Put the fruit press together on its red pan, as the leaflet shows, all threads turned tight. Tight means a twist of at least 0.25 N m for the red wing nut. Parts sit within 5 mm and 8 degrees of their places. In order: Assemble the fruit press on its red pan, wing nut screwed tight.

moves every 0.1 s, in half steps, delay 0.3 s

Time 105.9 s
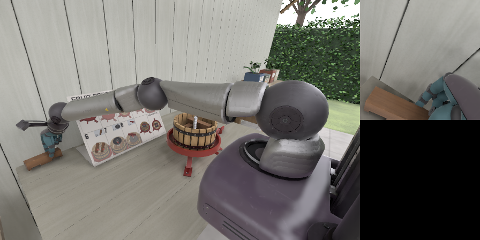C524 R369610395489599489422498562010t514529624i517565625m507543570r490540562l479539557e483535374

R504358498500528500500
R504352498500530500500m500500497r500501498l500501498
R504350498500530500500
R504350498500532500500
R504348498500532500500m500501499r499501499l500501499
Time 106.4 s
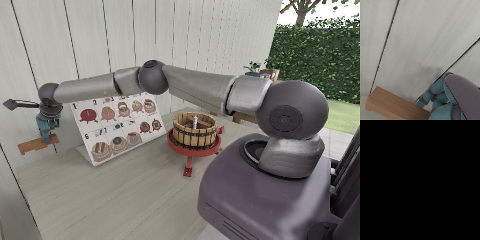C524 R369589395488599490430498571010t515529624i516565625m507543566r490541558l479540553e484521376

R511350499500532500500
R522352499500532500500
R549366503500532500500
R579384507500532500500
R610418511500530500500
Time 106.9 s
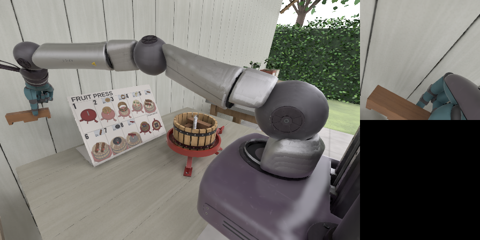C524 R370557395486599494449498586011t515529624i515565625m507544563r490542556l478541551e483503369

R632450513500530500500
R645482512499530498500
R650502512499532498500
R652514511499532498500e604440544
R653518513499532498500
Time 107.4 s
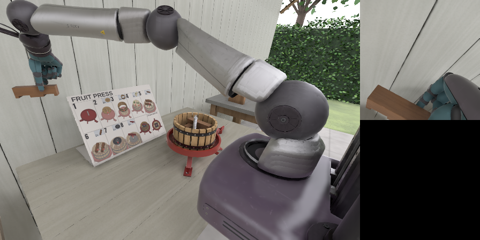C524 R387538397484599497469498595011t515529624i515565625m507544563r490542556l478541551e498485377

R651520514499532498500
R651520514499532498500
R650522512499530498500
R650522512499530498500
R652522511497530499500
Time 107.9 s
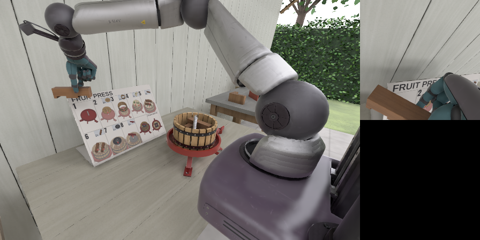C524 R414540399484599500489498599011t515529624i515565625m507544563r490542556l478541551e515475383

R650522512498532501500
R650522512499532498500
R649522510499532498500
R649520510499532498500e587464476
R649520510500532500500
